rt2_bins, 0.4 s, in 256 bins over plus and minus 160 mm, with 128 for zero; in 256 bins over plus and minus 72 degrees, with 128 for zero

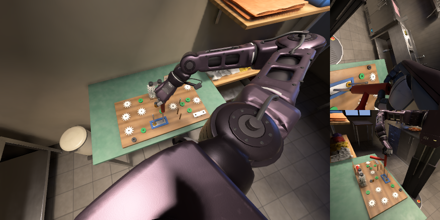R 331 -217 266, 34 3 -94, -17 98 -3, 8, tips 16 24 91, 15 52 92, 5 38 53, -9 36 47, -18 35 43. Base. Head -39 62. Camera 100 -45 711, 37 -30 -88, -64 -77 0

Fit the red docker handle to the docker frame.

0 129 128 121 128 128 128 255 128 128 128 128 128 128 128 128 128 128 128 128 128 128 128 128 128 128 128 128
